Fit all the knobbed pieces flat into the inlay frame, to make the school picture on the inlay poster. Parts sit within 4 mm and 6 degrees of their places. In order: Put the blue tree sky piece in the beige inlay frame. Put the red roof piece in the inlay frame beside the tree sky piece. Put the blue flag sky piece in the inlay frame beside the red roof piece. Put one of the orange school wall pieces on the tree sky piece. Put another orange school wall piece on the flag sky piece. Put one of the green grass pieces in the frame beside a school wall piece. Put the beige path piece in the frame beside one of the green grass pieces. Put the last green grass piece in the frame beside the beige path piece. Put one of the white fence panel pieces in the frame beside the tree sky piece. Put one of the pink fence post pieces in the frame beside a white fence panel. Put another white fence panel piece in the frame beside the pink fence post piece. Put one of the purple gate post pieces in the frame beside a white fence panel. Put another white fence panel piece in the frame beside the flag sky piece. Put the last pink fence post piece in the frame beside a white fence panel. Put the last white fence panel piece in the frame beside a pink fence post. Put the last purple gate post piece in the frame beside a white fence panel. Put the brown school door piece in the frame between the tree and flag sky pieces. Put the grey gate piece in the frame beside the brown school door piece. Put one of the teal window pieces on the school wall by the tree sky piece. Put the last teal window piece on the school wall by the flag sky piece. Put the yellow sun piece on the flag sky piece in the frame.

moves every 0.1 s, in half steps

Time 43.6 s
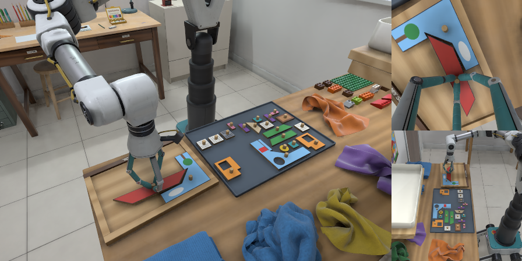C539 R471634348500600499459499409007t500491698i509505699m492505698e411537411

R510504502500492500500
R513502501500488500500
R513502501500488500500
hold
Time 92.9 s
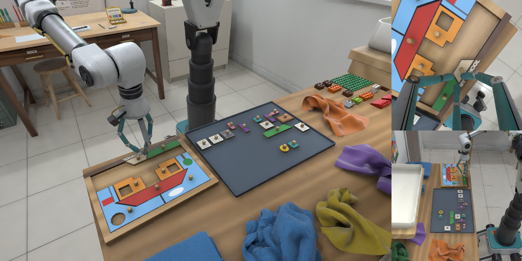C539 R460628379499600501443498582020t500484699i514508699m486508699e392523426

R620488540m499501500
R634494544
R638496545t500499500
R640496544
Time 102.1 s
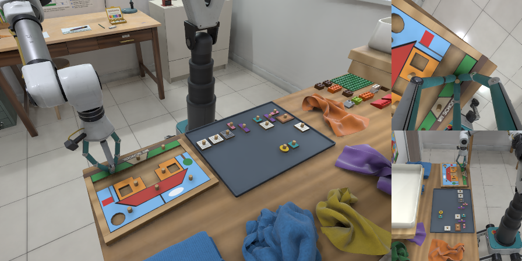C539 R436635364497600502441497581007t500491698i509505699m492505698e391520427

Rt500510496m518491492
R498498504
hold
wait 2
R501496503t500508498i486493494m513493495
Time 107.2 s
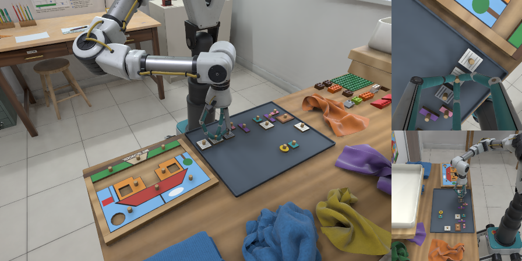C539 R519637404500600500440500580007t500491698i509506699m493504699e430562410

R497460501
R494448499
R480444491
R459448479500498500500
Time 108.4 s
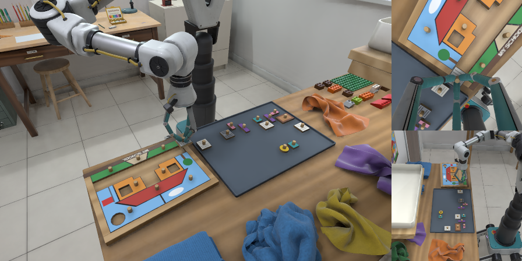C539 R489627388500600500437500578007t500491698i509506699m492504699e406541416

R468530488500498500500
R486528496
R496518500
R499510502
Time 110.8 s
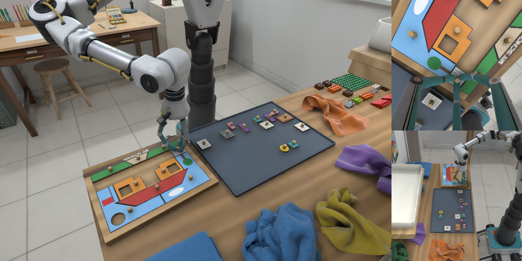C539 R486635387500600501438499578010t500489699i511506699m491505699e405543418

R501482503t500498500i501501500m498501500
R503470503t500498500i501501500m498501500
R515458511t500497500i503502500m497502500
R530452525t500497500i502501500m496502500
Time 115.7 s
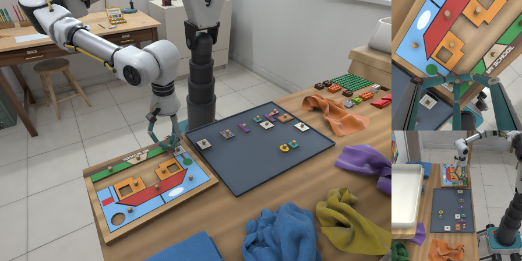C539 R479630382500600500434500575007t500491698i509505699m492505699e401536419

R494520499
hold
R501502503
hold
hold
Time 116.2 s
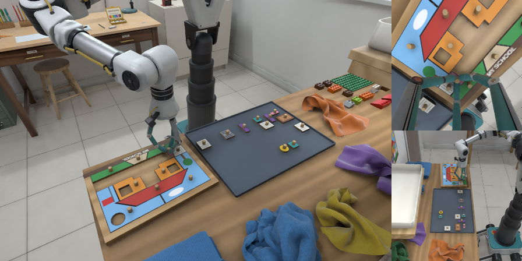C539 R479632382500600500434500575007t500491698i509505699m492505699e401537419

R501498503499502502500
R503500503501508503500
R503504503503508503500
R504506502503508503500
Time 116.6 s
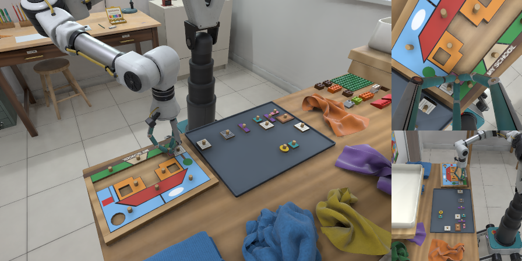C539 R479632382499600501436498577007t500491698i509505699m492505699e402537419

R502508501
R499508502
R500510504500500500500
R502510505
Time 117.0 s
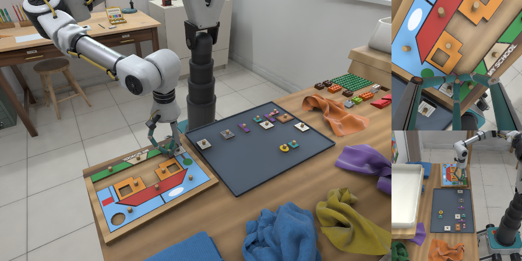C539 R479634382498600502437497578007t500491698i509505699m492505699e403539419

hold
R503502503
hold
hold
Rt500509497i486491494m514493494
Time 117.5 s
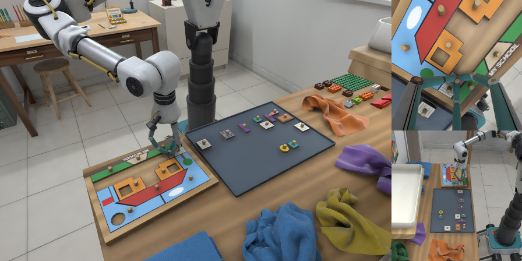C539 R479635382498600502437498578007t500491698i509505699m492505699e403539419

R501496503t500503499i495497498m505497498
R501494503t500499500i501500500m499500500
R501492503t500499500i501501500m499501500
R501480503t500498500i501501500m498501500
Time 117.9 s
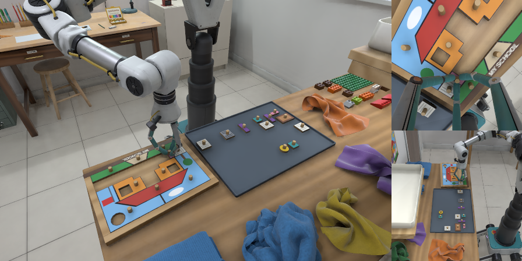C539 R479635382498600502437498578011t500489699i511506699m490506699e403539419

R505470504t500498500i502501500m498501500
R519458511t500497500i503502500m497502500
R539454520t500497500m497502500
R572464535t500497500m497502500
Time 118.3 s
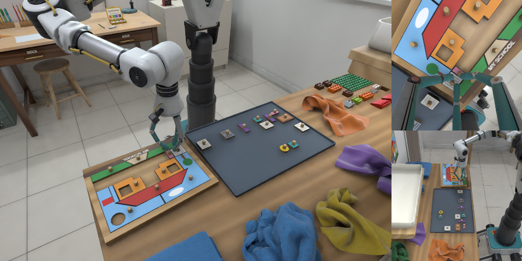C539 R482629384498600501437498578018t500486698i514508699m487508699e403538418

R601478548t500497501i501501500
R621490558500500500500
R632494563
R637496565498500499500
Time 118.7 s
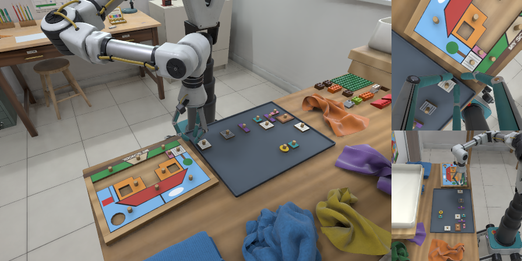C539 R501627392498600502437498578021t500483699i515509699m485509699e414548413

R639496566
R638498568
R639496566
R639496566
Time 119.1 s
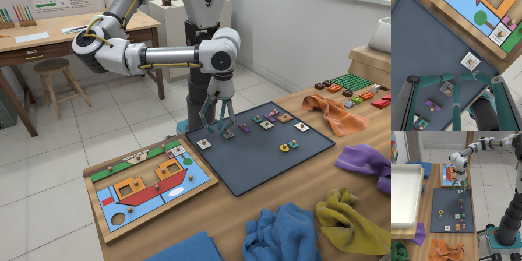C539 R522627402499600501437498578021t500483699i515509699m485509699e432559408

R639496566498500499500
R641496567
R638498568
R638498568
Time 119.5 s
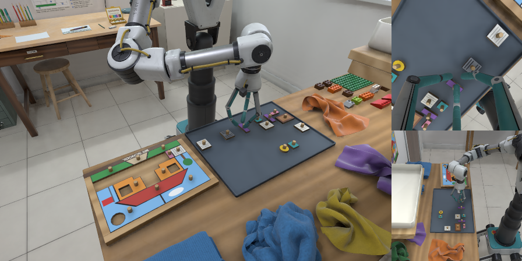C539 R544627412499600501437499578021t500483699i515509699m485509699e454567406

R637500567499500497500e635510498
R631508564e627496496
R618520559
R587528544
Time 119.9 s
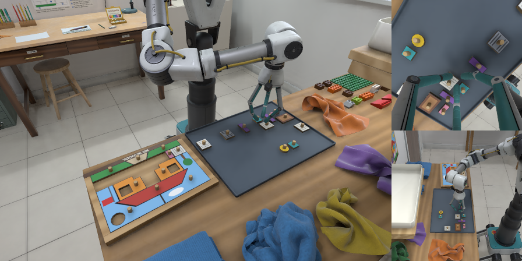C539 R564629422499600500437499578021t500483699i515509699m485509699e476568406

R559528529
R530520516
hold
hold
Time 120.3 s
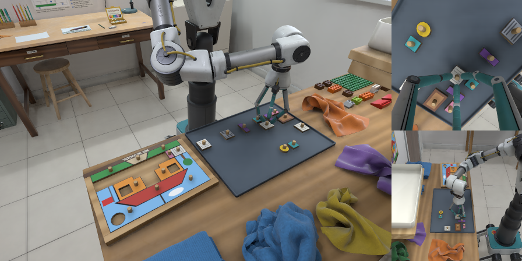C539 R569633424500600500437500578021t500483699i515509699m485509699e482570407

hold
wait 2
R501512503t500505500i496498500m504498500
R501524503
R501526503t500505500i496498500
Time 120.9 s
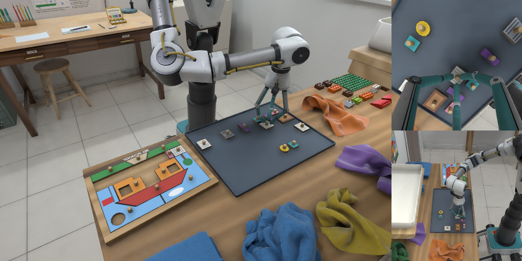C539 R569634424500600500437500578015t500487699i512507699m488507699e482570408

R499518502t500504500i496497500m504498500
Rt500501500i500499500m500499500
R500504500t500505498i494496498m506496498
Rt500511495i487493494m513492494
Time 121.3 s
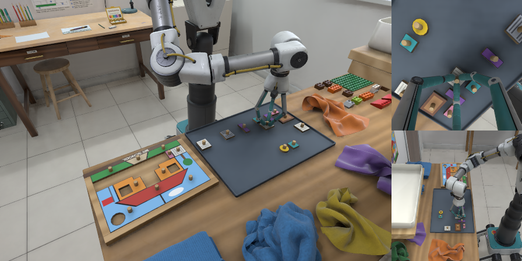C539 R569637424500600500437500578010t500490699i510506699m490506699e482571408

R502498501t500515494i482490492m519490492
R501488503t500513495m518490492
R501476503
R499460502
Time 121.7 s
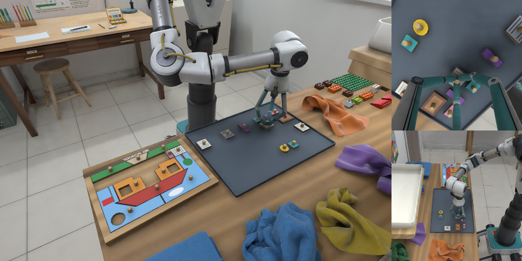C539 R569636424500600500437500578007t500492698i509505699m491505699e482571408

R494448499
R476444491
R452450480
R422464464499498502500
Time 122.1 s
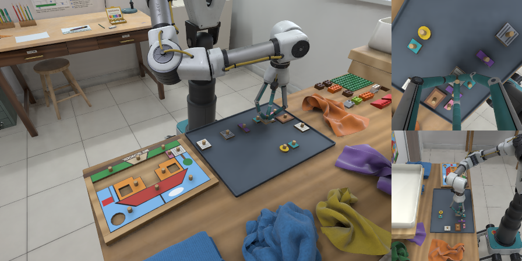C539 R566628423500600500437500578007t500492698i509505699m491505699e480568406

R398480453
R382490446500498500500
R375496443500498500500t500511496i482491492m518491492
R373496442
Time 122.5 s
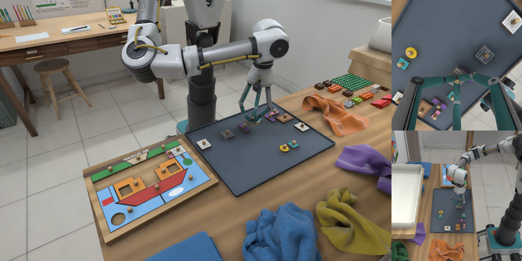C539 R550626414500600500436500577007t500492698i509505699m491505699e462564403

R373496442
R373496442501498503500
R372498444
R373498442499498502500
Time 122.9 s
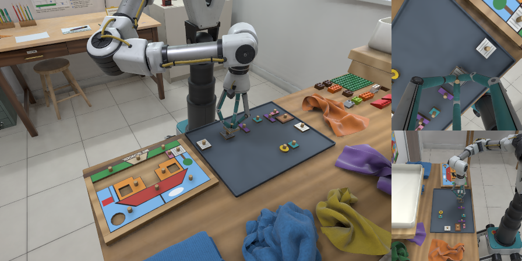C539 R530626405500600500435500576007t500492698i509505698m491505698e441558404

R373498442500498500500
R373496442
R371496441500498500500
R371496441
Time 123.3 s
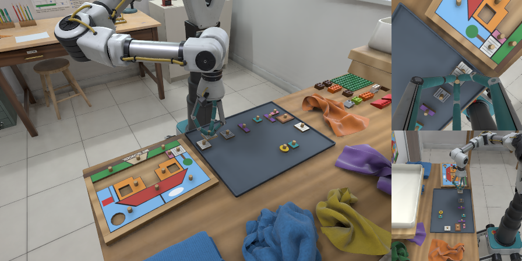C539 R510626395500600500435500576007t500492698i509505698m491505698e422549408

R371496441499498502500
R373496442499498502500
R373498442i482492492m519491492
R378498444500498500500
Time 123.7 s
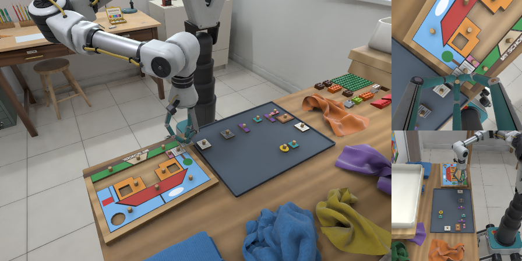C539 R489626386499600500434500575007t500492698i509505698m491506699e407539415

R387502448
R413512460498498499500
R440524473
R466530487
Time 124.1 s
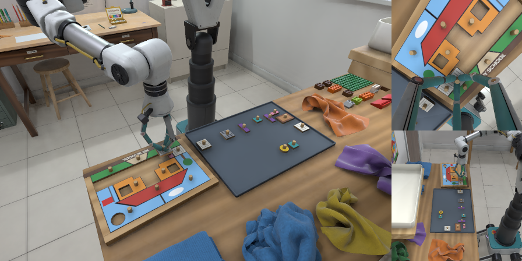C539 R474628379500600500433500574007t500492698i508505698m491506699e399531420

R485528495
R494518499
R499510502
hold
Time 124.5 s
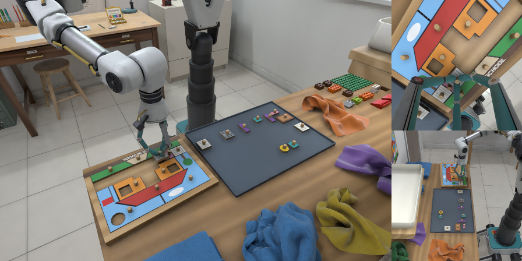C539 R472632378500600500433500574007t500492698i508505698m491506699e399531420

hold
hold
hold
R501498503502498501500
R502500501504496502500i481493492
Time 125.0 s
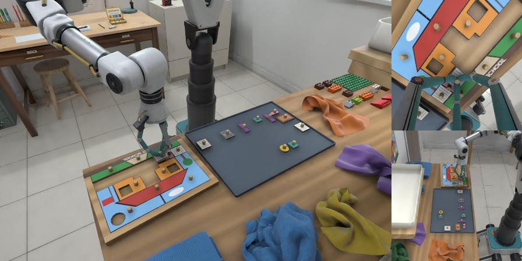C539 R472632378500600500433500574007t500492698i508505698m491506699e399531420

R502504501505494502500
R502506501
R501508503502498501500
R501510503
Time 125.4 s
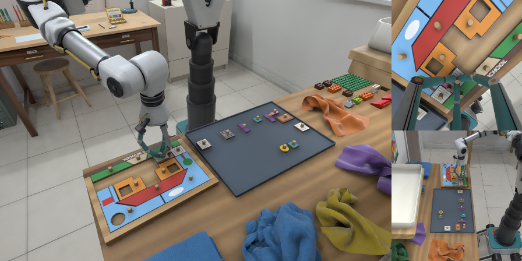C539 R472633378499600502431498573007t500492698i508506698m491506699e400533420

R501510503
R503510503
R505506504
hold
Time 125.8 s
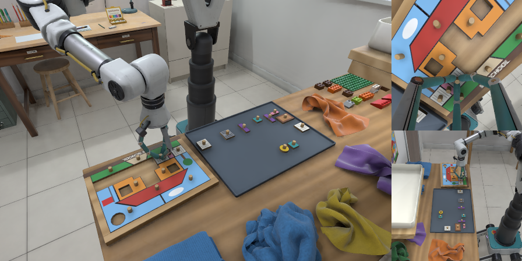C539 R472635378499600502431498573007t500492698i508506698m491506699e400534419

Rt500510497m520491491
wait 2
Rt500505498i491496496m510495496
R501496503t500500499i499500500m500499500
R501494503t500499500i501500500m499500500
R501492503t500498500i501501500m499501500
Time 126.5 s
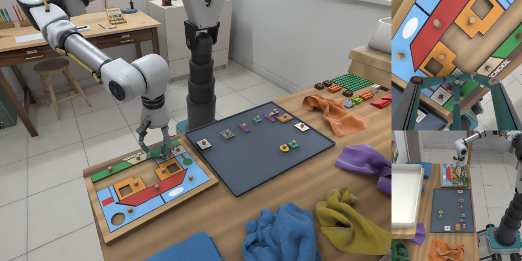C539 R472635378499600502431498573010t500490698i509506699m489506699e400534419

R501480503t500498500i502501500m499501500
R505470504t500497500i502501500m498501500
R517458512i502501500m498501500
R534454522t500496501i502501500m498501500
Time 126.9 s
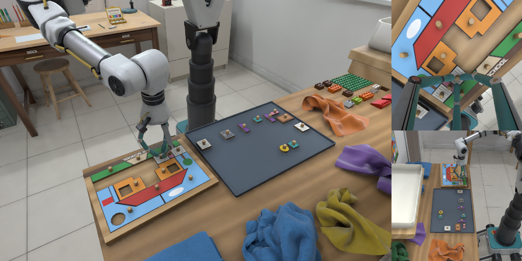C539 R473632378499600502431498573015t500487698i512508699m487508699e400533419

R564462538t500496501i503501500m498501500
R592476553
R614488568
R623494572498500499500t500499500
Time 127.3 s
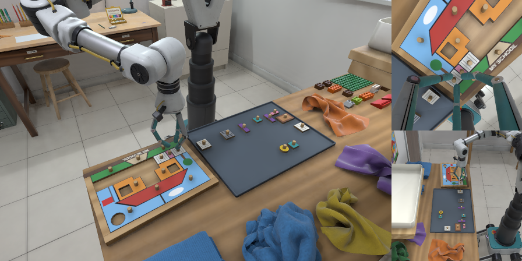C539 R485627385499600502431498572021t500484699i514509699m485509699e405537416

R629496574
R630498577
R630498577
R631498575e604562464
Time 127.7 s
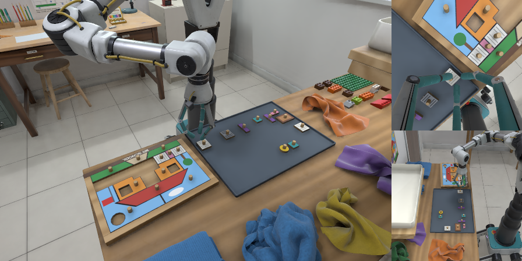C539 R505627396499600501431499573021t500483699i515509699m485509699e418549410

R631496575498500499500
R631496575
R631498575
R628500576
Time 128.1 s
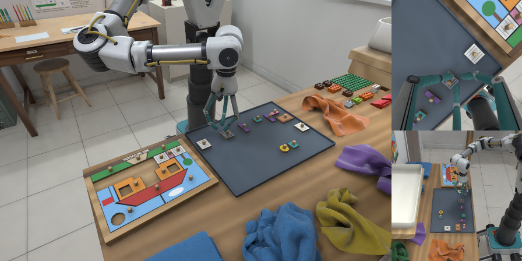C539 R525627408500600501431499573021t500483699i515509699m485509699e437558405

R621510571498500499500
R611520566
R584526552
R554528536
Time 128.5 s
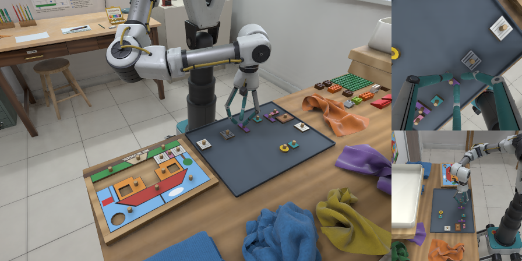C539 R543630418500600500431499573021t500483699i515509699m485509699e456566405

R529520518
hold
hold
hold
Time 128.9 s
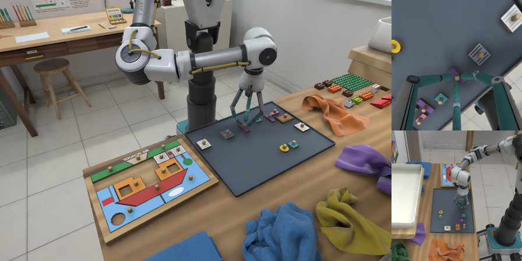C539 R547633420500600500431500573021t500483699i515509699m485509699e459568406

hold
R501512503t500502500i499499500m501499500
R501524503t500504500i497498500m503498500
R500526504t500504500
